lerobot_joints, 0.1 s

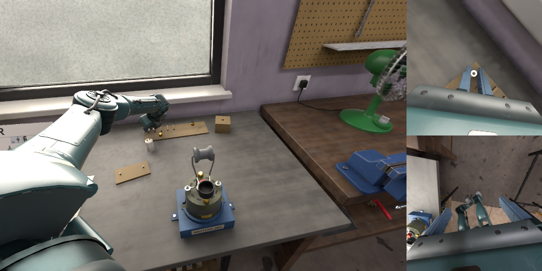R joints 109 65 -84 122 -71 105 -98, 351 -262 284, 1 0 -100, -37 -93 0, 110. L joints 80 49 -112 40 70 -60 -89, 539 652 27, 6 59 -81, 100 -10 0, 14. Torso joints 432. Base. Camera 101 47 523, 66 44 -61, 55 -83 0
{"right_j1.pos": 108.6, "right_j2.pos": 65.0, "right_j3.pos": -83.6, "right_j4.pos": 122.2, "right_j5.pos": -70.7, "right_j6.pos": 105.0, "right_j7.pos": -97.9, "right_grip.pos": 100, "left_j1.pos": 79.7, "left_j2.pos": 49.4, "left_j3.pos": -112.3, "left_j4.pos": 39.8, "left_j5.pos": 69.6, "left_j6.pos": -59.9, "left_j7.pos": -89.3, "left_grip.pos": 13, "t1.pos": 432.3, "forward.pos": 0.0, "left.pos": 0.0, "turn_left.pos": 0.0}

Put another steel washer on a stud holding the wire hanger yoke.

{"right_j1.pos": 108.6, "right_j2.pos": 65.0, "right_j3.pos": -83.6, "right_j4.pos": 122.1, "right_j5.pos": -70.7, "right_j6.pos": 105.0, "right_j7.pos": -97.9, "right_grip.pos": 100, "left_j1.pos": 80.3, "left_j2.pos": 49.9, "left_j3.pos": -112.3, "left_j4.pos": 40.7, "left_j5.pos": 69.4, "left_j6.pos": -60.5, "left_j7.pos": -89.1, "left_grip.pos": 10, "t1.pos": 432.3, "forward.pos": 0.1, "left.pos": 0.0, "turn_left.pos": 0.0}
